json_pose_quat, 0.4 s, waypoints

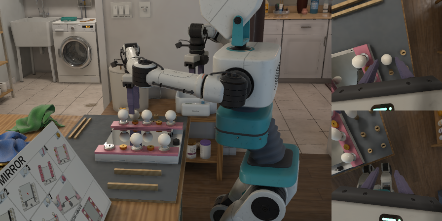R 280 -160 156, 0 0 -100, -24 -97 0, 57. L 528 -35 87, 0 0 -100, 13 -99 0, 62. Base. Camera -158 1362 651, 34 -87 -35, -94 -35 -2
{"right": {"position": [0.280, -0.160, 0.156], "rotation": [0.000, 0.993, -0.121, 0.000], "gripper": 0.057}, "left": {"position": [0.528, -0.035, 0.087], "rotation": [0.001, 0.998, 0.064, 0.000], "gripper": 0.062}, "base": [0.000, 0.000, 0.000]}

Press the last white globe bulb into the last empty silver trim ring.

{"left": {"position": [0.528, -0.034, 0.054], "rotation": [0.001, 0.998, 0.064, 0.001]}}
